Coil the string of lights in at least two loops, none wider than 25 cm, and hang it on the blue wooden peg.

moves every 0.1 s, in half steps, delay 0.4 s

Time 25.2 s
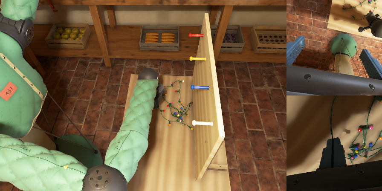C554 R508720394521598499566487574001e468630276 L498605454500600500492500400110e397549532

R577410489517534451500
R572412492521532453500
R560406496523532456500
R534400498526530468500
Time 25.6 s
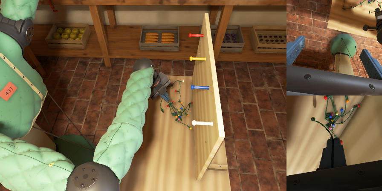C554 R522699391552586497572458555001e466618274 L498605454500600500492500400110e397549532

R510392499529528478500e496482498
R480394495528524494500
R457396491524522506500
R444406475519518519500
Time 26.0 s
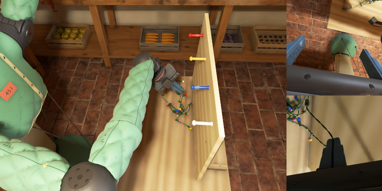C554 R534684390572570495567434533001e465616273 L499605454500600500492500400110e397549532

R441412460516516527500
R450422441514514533500
R463430428510512537500
R487446425508508538500
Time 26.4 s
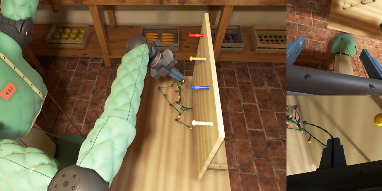C554 R527660388570571495571430506001e462608268 L498605454500600500492500400110e397549532

R508462433506504534500
R523478446504502528500
R530488460501500522500e500506498 L498498500
R526496474501500516500
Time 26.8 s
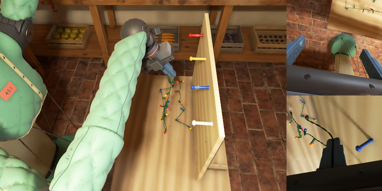C554 R520646375551586496586449494001e455605256 L498605454500600500492500400110e397549532

R519496483501500510500
hold
hold
hold
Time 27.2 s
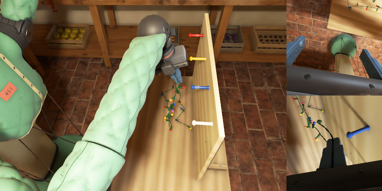C554 R526644366536593498593464493001e453605253 L499606454500600500492500400110e397549532

R498496498
hold
hold
hold
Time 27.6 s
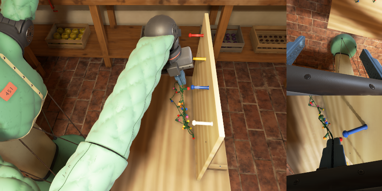C554 R527644365534594498594466493001e453605253 L498605454500600500492500400110e397549532

hold
L496496496
R498496498
hold
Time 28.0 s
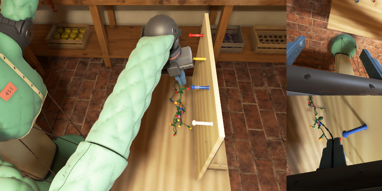C554 R527644366534594498594466493001e454605253 L498605454500600500492500400110e397549532

hold
hold
hold
hold
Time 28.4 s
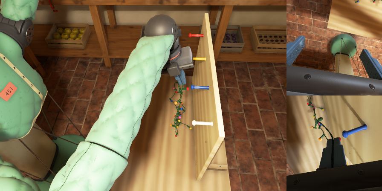C554 R528644366534594498594465493001e454605254 L498605454500600500492500400110e397549532

hold
hold
hold
hold
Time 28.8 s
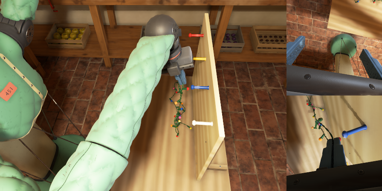C554 R528644366534594498594465493001e454605254 L498605454500600500492500400110e397549532

hold
hold
hold
hold
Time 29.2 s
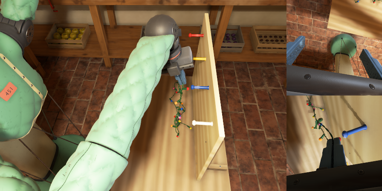C554 R528644366534594498594465493001e454605254 L498605454500600500492500400110e397549532

hold
hold
hold
hold
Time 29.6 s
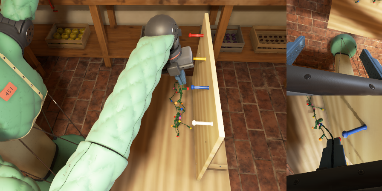C554 R528644366534594498594465493001e454605254 L498605454500600500492500400110e397549532

hold
hold
hold
hold
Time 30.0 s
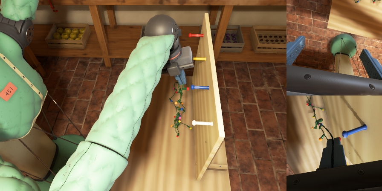C554 R528644366534594498594465493001e454605254 L498605454500600500492500400110e397549532

hold
hold
hold
hold
hold
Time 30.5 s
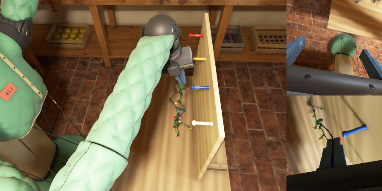C554 R528644366534594498594465493001e454605254 L498605454500600500492500400110e397549532

hold
hold
hold
hold
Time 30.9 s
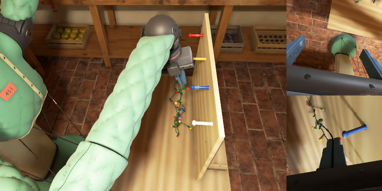C554 R528644366534594498594465493001e454605254 L498605454500600500492500400110e397549532

R504498494
R511498489
R525498486500500504500
R535498486500500506500
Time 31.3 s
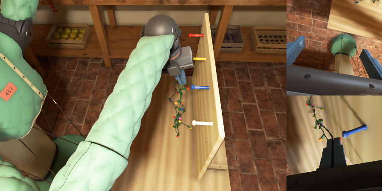C554 R528644366534594498594465493001e454605254 L498605454500600500492500400110e397549532

R541498489500500508500
R544500493500500508500
R538500496501500510500
R532502496501500512500
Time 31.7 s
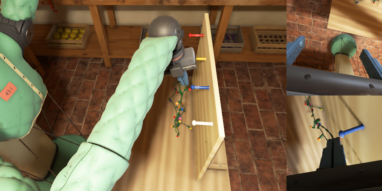C554 R531644364533594498594467493001e454606254 L498605454500600500492500400110e397549532

R520502499501500510500
R510504499500500508500
hold
hold
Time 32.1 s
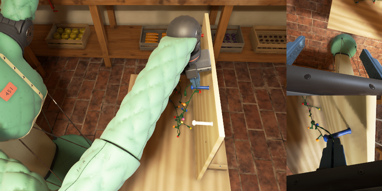C554 R540644363526597498596474493001e457608259 L498605454500600500492500400110e397549532

hold
hold
hold
R498498498500500500514
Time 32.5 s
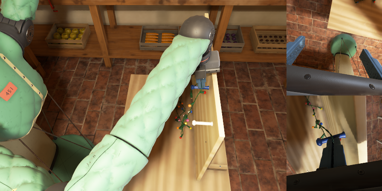C554 R543646363521598499598479493001e459609261 L498605454500600500492500400110e397549532

R498498498500500500507
hold
R496496498
R496496498500500500510
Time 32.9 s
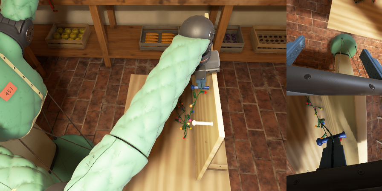C554 R543645363521598498597479493001e459609261 L498605454500600500492500400110e397549532

hold
hold
hold
hold
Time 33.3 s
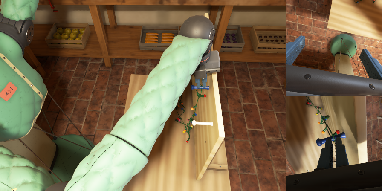C554 R543646363521598498597479493007e459608261 L498605454500600500492500400110e397549532

R496492498
R492486498502500496500
R486472499502500494500
R472462500499500490504
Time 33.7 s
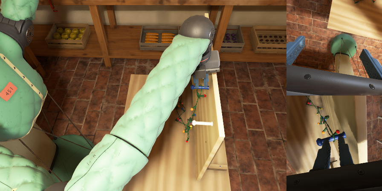C554 R543645363521598498598479493017e459608261 L498605454500600500492500400110e397549532

R450462503499500486500
R422470505499500482510
R396486504499502482500e476486463
R384504507501506480504e476490463
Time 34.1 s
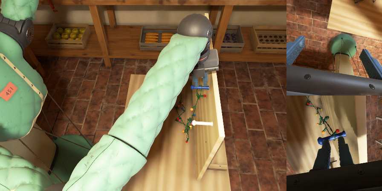C554 R541642363524597499597476493017e457606260 L498605454500600500492500400110e397549532

R390530509507518478500
R410554510516534475504
R440580510528554474500 L500498498
R463600510538570472504
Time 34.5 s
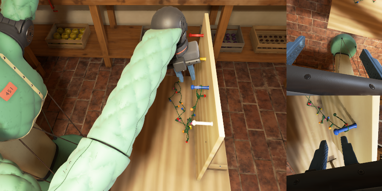C554 R525638365536593497593464492031e451602251 L498605454500600500492500400110e397549532

R475608512546574469500
R475612512552574467504
R479616509558572466500
R487614509558566468500e519628511
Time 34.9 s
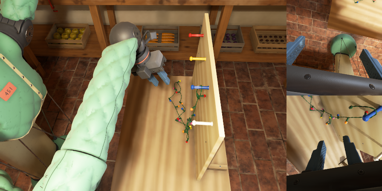C554 R509651367552585497578451461039e451610247 L498605454500600500492500400110e397549532

R513608509550552471500e513622515 Le515502491
R539604508541540475500e509616517
R564594506527526480500e505598516
R574586503519516485500e503576518
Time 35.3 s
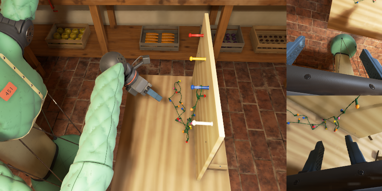C554 R505674370568573495534463414043e455632248 L498605454500600500492500400110e397549532

R564566502513510487500
R544540499507506492500
R520518499504502496500
hold
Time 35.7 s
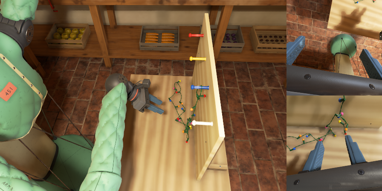C554 R514696372578562494505484401043e456652251 L498605454500600500492500400110e397549532

hold
hold
R500498498
hold
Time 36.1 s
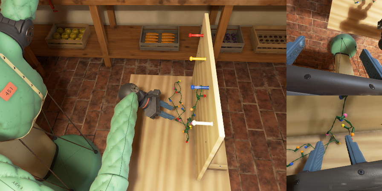C554 R522704372581559494500489401043e456657252 L498605454500600500492500400110e397549532

hold
hold
R506500498
R516506497500500500494
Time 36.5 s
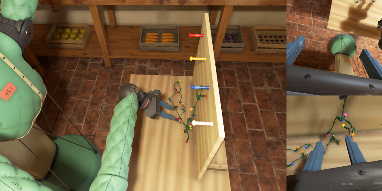C554 R523704372581559494501489401043e456657252 L498605454500600500492500400110e397549532

R530514498
R540520498500500500488
R550526497e507514518
R554526497500500498495e509508519
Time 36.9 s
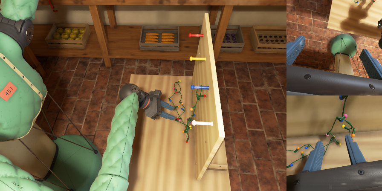C554 R524705372581559494501489401043e456657252 L498605454500600500492500400110e397549532

R552524499
R548522497
R534516498
R524508497
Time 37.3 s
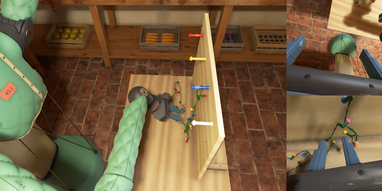C554 R534710372581559494500489401026e457659255 L498605454500600500492500400110e397549532

R510502499
R500500498500500500497
hold
hold
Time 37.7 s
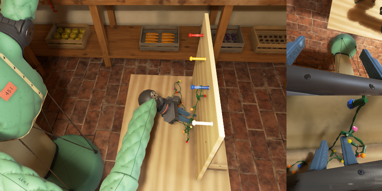C554 R543715371581558494500489401026e458661257 L498605454500600500492500400110e397549532

R498496500
hold
hold
hold
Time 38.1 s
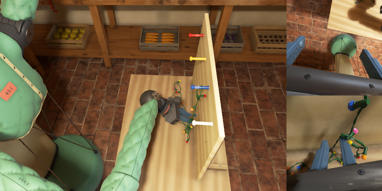C554 R543715371581558493500489401023e458661257 L498605454500600500492500400110e397549532

hold
hold
R498496496
hold
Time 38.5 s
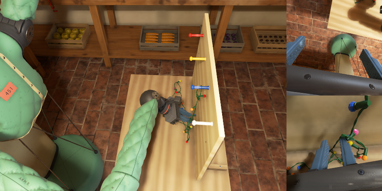C554 R543715372581558494500489401023e458661257 L498605454500600500492500400110e397549532

hold
hold
R496496498502500500477
hold
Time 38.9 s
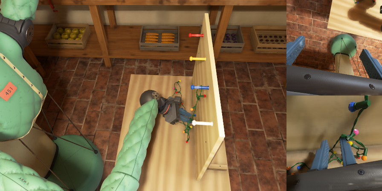C554 R543715371581558493500489401023e458661257 L498605454500600500492500400110e397549532

R498498498500500500500
hold
hold
hold
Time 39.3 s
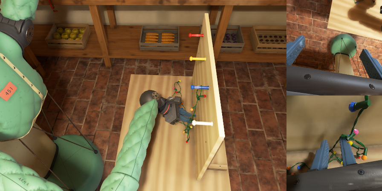C554 R543715371581558494500489401022e458661257 L498605454500600500492500400110e397549532

hold
hold
hold
hold
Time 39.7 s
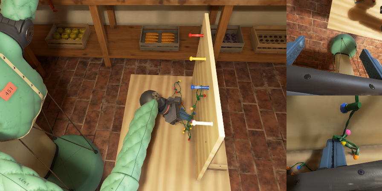C554 R543715371581559494500489401002e458661257 L498605454500600500492500400110e397549532

R496486504
R493474512
R490456525e515478521
R486444533
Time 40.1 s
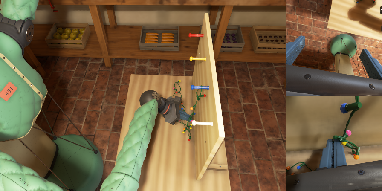C554 R543715371581559494500489401002e458661257 L498605454500600500492500400110e397549532

R481444541500500502500
R473458548500500506500
R463472554500500508500
R461486555500500508500
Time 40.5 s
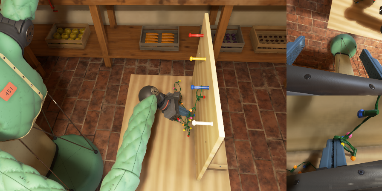C554 R542707376581558494500489401002e460657260 L498605454500600500492500400110e397549532

R465494544500500506500
R474496530500500504500
R487496513
hold
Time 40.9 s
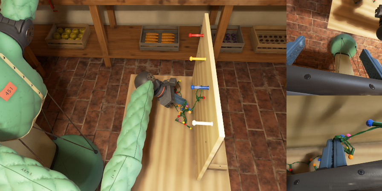C554 R535702387578562494501489401002e464656268 L498605454500600500492500400110e397549532

hold
hold
hold
hold
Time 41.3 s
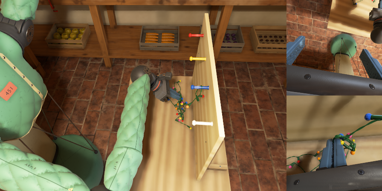C554 R532702391577564494501489401002e465656271 L498605454500600500492500400110e397549532

hold
hold
hold
hold
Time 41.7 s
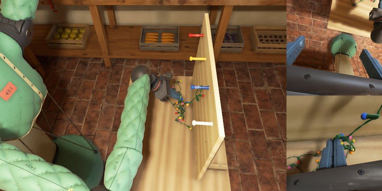C554 R532702391577564494501489401002e465656271 L498605454500600500492500400110e397549532

hold
hold
R495500486e498500494
R492504472e493500482
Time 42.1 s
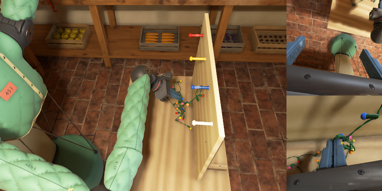C554 R532702391577564494501489401002e465656271 L498605454500600500492500400110e397549532

R487510449e481508457
R482514431e472512442
R479514417e466510432
R476512411500500502500e461504426
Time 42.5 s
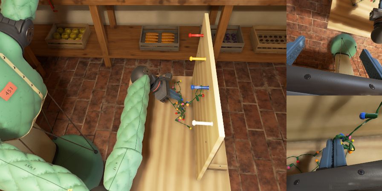C554 R532702390577564494501489401002e465656270 L498605454500600500492500400110e397549532

R474508411e457504425
R472500412e455496427
R470496412500500502500e451494425
R469492414e449490427
